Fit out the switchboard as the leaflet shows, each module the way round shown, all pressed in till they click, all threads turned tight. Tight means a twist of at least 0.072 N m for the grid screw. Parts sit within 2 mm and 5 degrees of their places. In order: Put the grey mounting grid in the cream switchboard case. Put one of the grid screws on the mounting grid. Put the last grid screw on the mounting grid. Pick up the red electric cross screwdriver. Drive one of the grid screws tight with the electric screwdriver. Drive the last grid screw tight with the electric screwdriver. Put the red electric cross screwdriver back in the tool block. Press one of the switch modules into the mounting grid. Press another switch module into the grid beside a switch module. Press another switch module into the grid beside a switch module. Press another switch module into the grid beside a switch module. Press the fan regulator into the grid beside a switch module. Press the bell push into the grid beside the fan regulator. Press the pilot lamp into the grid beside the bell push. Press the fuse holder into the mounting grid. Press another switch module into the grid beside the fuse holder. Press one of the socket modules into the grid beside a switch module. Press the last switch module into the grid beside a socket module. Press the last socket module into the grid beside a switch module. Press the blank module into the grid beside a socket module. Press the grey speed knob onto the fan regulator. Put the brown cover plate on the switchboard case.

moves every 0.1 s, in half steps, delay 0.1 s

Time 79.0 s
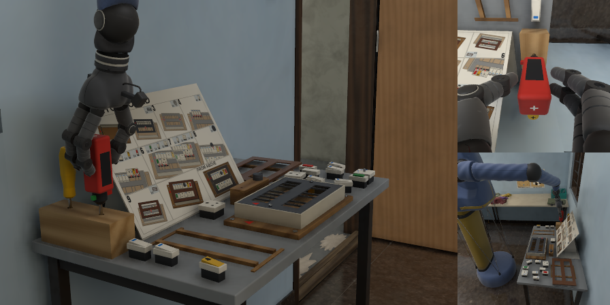C513 R439569536479597513445500417053t500462676i515537679m485537678e538448584

R518404486e506444510
R513412489e505448505
R511436490499500496500
R511464490497498493500
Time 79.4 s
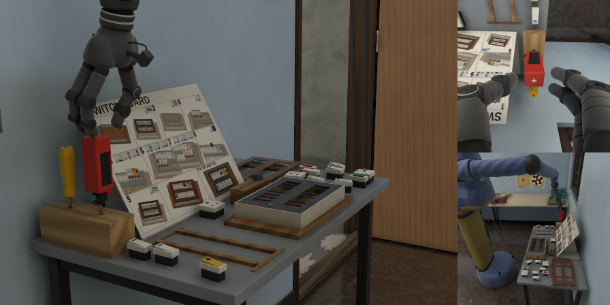C513 R442551534479597513445499417053t500462676i515537679m485537678e540436587

R520496484496498491500
R533526475493498488500
R546548464490498483500e494536492
R555562458487496478500e489518485
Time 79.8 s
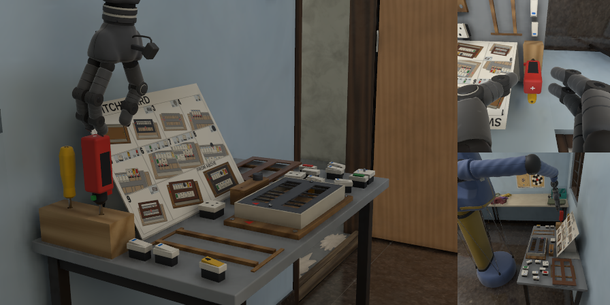C513 R448553530486599509446500416053t500462676i515537679m485537678e540436588

R552568461487496478500e488524483
R540572470490498483500e487544485
R523584481494498490500
R508594492
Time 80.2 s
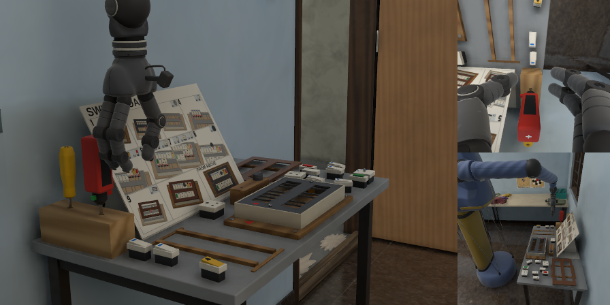C513 R457566523499600501448500415053t500462676i515537679m485537678e538442585

R505602497
R502598499e494566480
R500582498e493554478
R501560496
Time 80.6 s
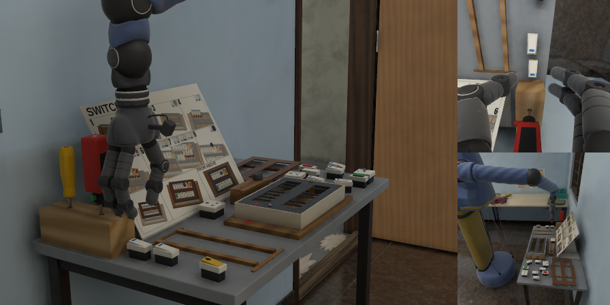C513 R459590522501600500448500414053t500462676i515537679m485537678e537456581

R502534499
R502512500
hold
hold
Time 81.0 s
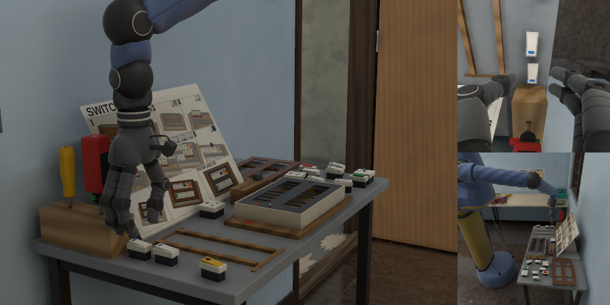C513 R458597522500600500448500414053t500462676i515537679m485537678e537462579

hold
Rt500508501i500490500m500491500
Rt500502500i500497499m500497499
Rt500512497i500489497m500490498
Rt500505500i500494500m500495500
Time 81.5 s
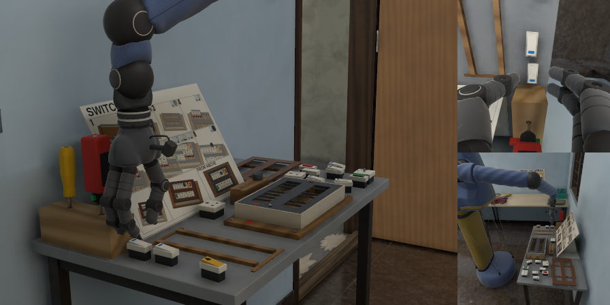C513 R458597522500600500448500414046t500465677i515534679m485534678e537462579

Ri500496500
Rt500502501i500497501m500497501
Rt500507499i500495499m500495499
Rt500517494i500486496m500487496
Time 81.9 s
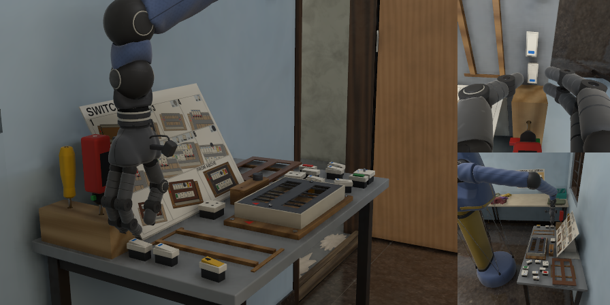C513 R458597522500600500448500414033t500471676i515527678m485528678e537462579

Rt500503499i500498499m500497499
Rt500495501i500503501m500502501
Rt500490504
hold
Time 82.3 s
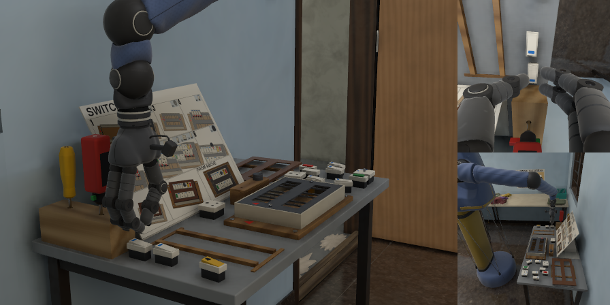C513 R458597522500600500448500414020t500479674i515521676m485521676e537462579

Rt500498501
R500510500
R497534503500502500500
R497546505
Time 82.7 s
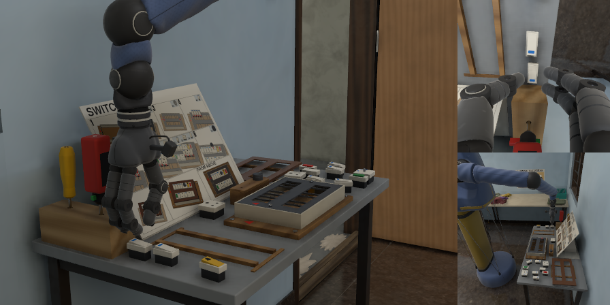C513 R458598523500600500448500414030t500473677i515525678m485525678e537462579

R498542501
R499524498
R503508497
hold
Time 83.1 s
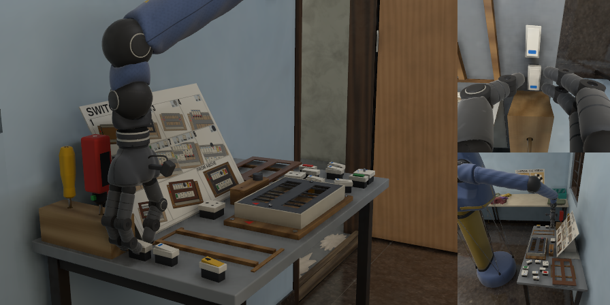C513 R457607524501600500447500415030t500473677i515525678m485525678e537468577

hold
hold
Rt500505500i500496500m500496500
hold
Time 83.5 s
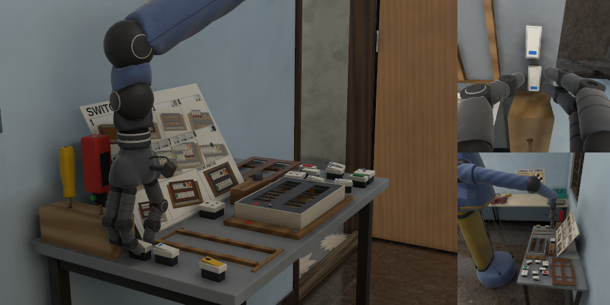C513 R458607524500600500448500415029t500473677i515525678m485525678e537469577

R501498496t500505500i500496500m500496500
Rt500505500i500496500m500496500
R500498498t500505500i500496500m500496500
Rt500500499i500496500m500499500
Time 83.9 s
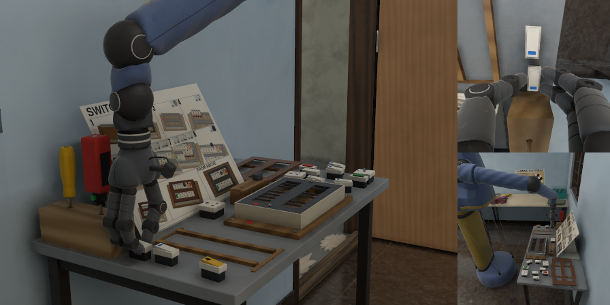C513 R458607523500600500448500415020t500479677i515521678m485521678e537469577

Rt500502499i500499500
Rt500505498i500497499m500497499
Rt500509497i500496498m500495498
Rm500494498
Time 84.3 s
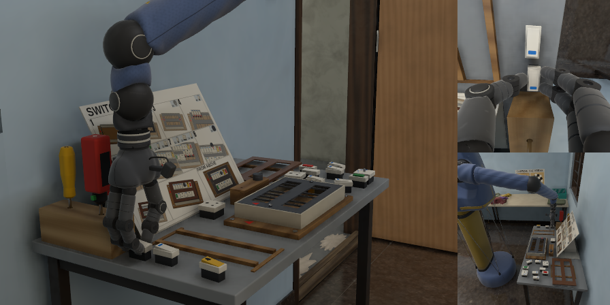C513 R458607524500600500448500415019t500479676i515520678m485520678e537469577

R502486499t500508497i500495498
R506468501i500494498m500494498e500478508
R518458512
R537464527
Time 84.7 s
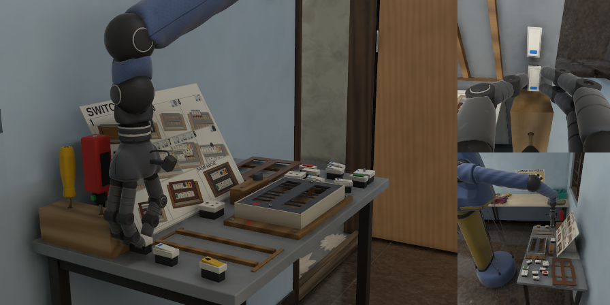C513 R458603524500600500448500415018t500480676i515520678m485520678e537466578

R553472544
R569482555
R576486561e550482576
R577486564
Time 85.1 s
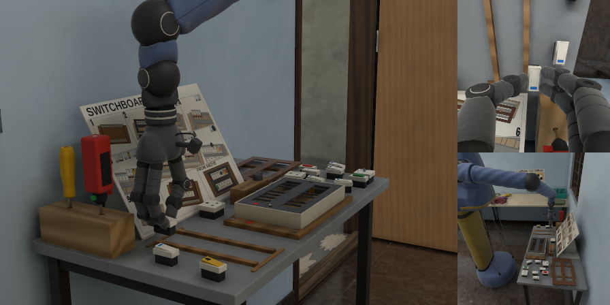C513 R471598535499600500447500415018t500480676i515520678m485520678e545461592

R576484561
R580488562
R578488562e562484566
R577486564e561478562
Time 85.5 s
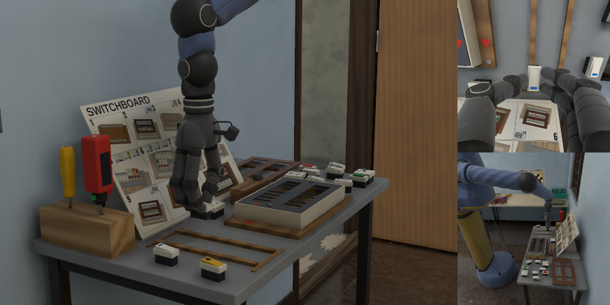C513 R488596549499600500448499415018t500480676i515520678m485520678e558457609

R577484564
R579486564
R578486562
R572488558e568486549
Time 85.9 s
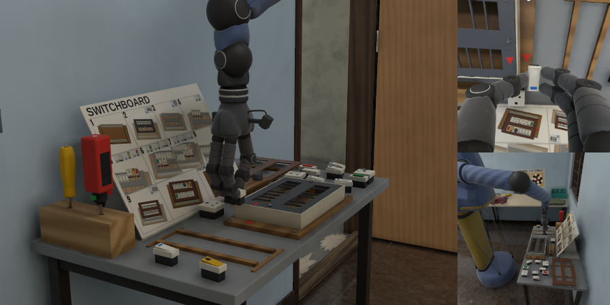C513 R503593561500600499447499415018t500480676i515520678m485520678e573453624

R560490549
R544490533
R526494519
R511496507
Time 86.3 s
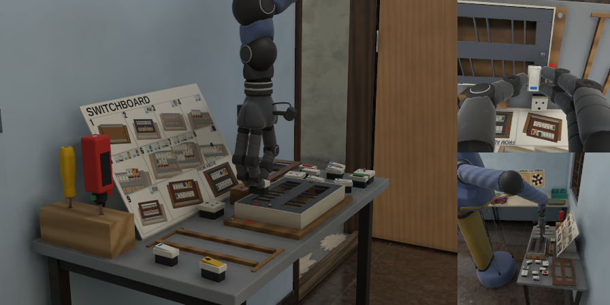C513 R517591573500600499447499415018t500480676i515520678m485520678e587450633

hold
hold
R502506500502498500500
R503516503
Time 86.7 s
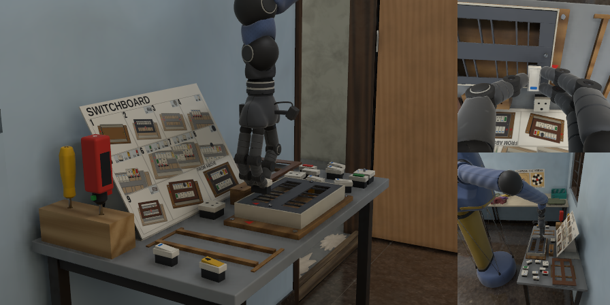C513 R517591574500600499448500415018t500480676i515520678m485520678e588450634

R502524500
R500524498
R500522498
R502518499
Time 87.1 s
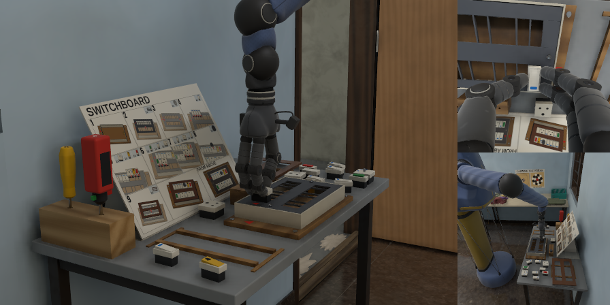C513 R518596574500600500448500414018t500480676i515520678m485520678e588453633

R502510499
hold
hold
Rt500505499i500495499m500495499
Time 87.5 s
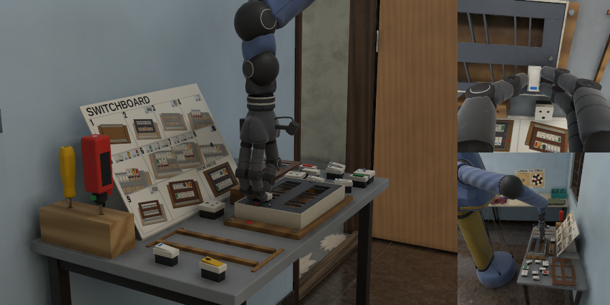C513 R518599574500600500448500414018t500480676i515520678m485520678e588455633

Rt500502500i500498500m500498500
Rt500499500i500501500m500501500
Rt500498500i500502500m500502500
Rt500497499i500504499m500504499
Rt500496500i500505500m500505500
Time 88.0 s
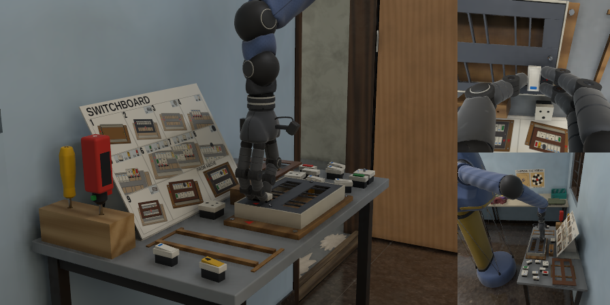C513 R518599574500600500448500414021t500478677i515521678m485521678e588455633

Rt500494500i500505500m500505500
hold
hold
Rt500498500i500501500m500501500
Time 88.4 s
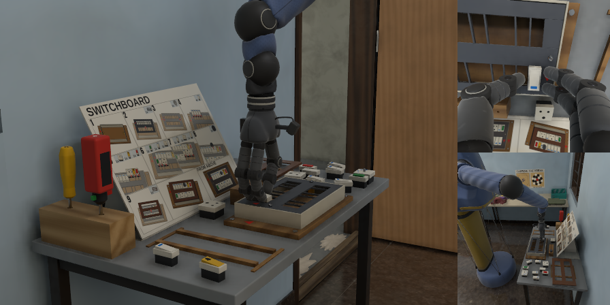C513 R518599574500600500448500414031t500473677i515526678m485526678e588455633

R500494498500498500500m500501500
R499482496e501488502
R496470491498500501500e501482502
R489474479493500504500
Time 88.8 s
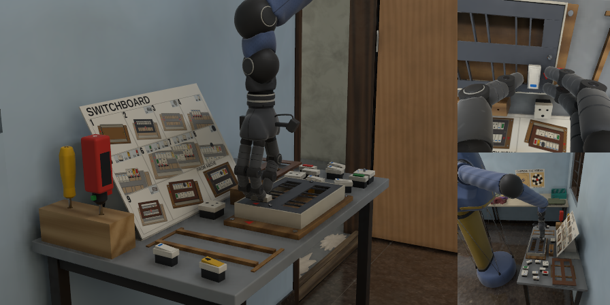C513 R517597574500600500449499414034t500471677i515527678m485527678e588454633

R483488469488500505500
R486502474490500506500
R492510484
R496514491498500501500
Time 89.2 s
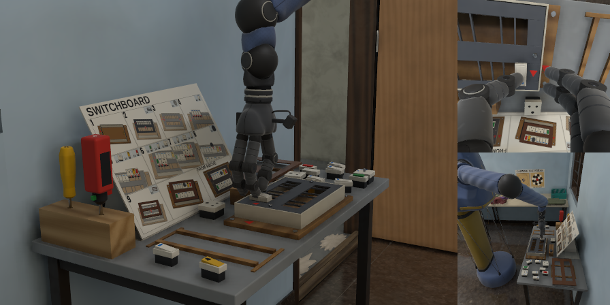C513 R515595569496600494449493414034t500471677i515527678m485527678e589454634

R499518494
hold
R499516496t500501501
hold
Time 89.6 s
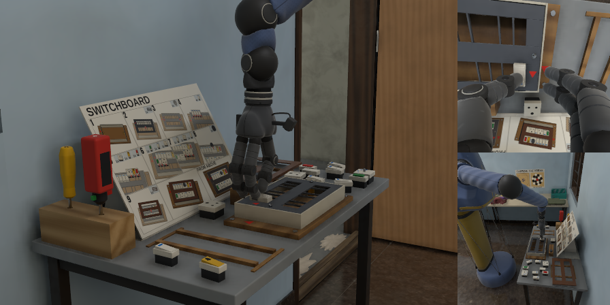C513 R514596569496600494449493414034t500471676i515527678m485527678e588455633

hold
R499492496t500490502i500510500m500510500
R497468493495498503500t500489502e514484510
R491456486498490501500m500508500e503472505
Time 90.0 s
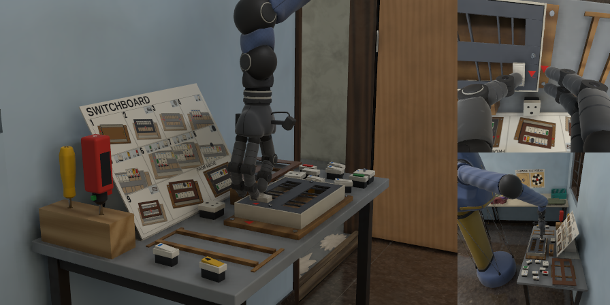C513 R514595568496600494449493414042t500467677i515531678m485531678e588455633

R482456473498480501500t500497499e483476492
R468476453500464500500e453482472
R454498442502450499500t500501499
R444510431504444499500
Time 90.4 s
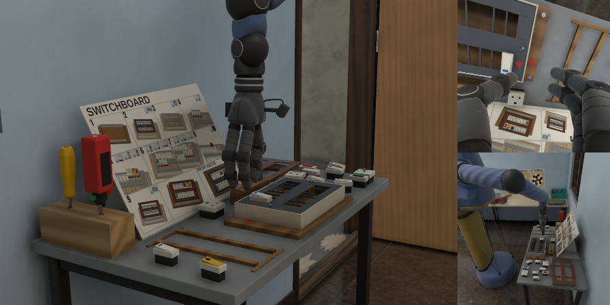C513 R508589561497600493468492406053t500461677i515537678m485537678e583449631

R441510428504440501500
R441510426504438501500e416496429
R441508426504438501500e412492420
R441508426503440503500e419492419
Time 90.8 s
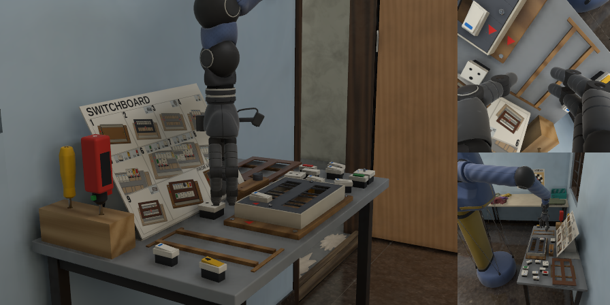C513 R495592547501600495513495401053t500461676i515537678m485537678e564449616

R441510426503440503500
R441508426503438503500
R443510427503438503500
R445512429503442503500e441498412
